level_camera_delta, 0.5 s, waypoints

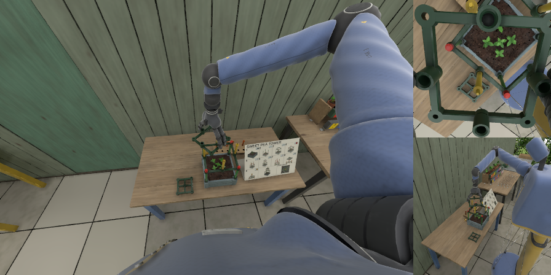R 23 608 533, 0 100 2, 70 1 -71, 152, tips 0 -94 176, 15 91 177, -15 89 178. Base. Camera 1036, 0 76 65, 100 0 0

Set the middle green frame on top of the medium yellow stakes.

R562518481499487499494t500526508i500476507m500484505 B500500500
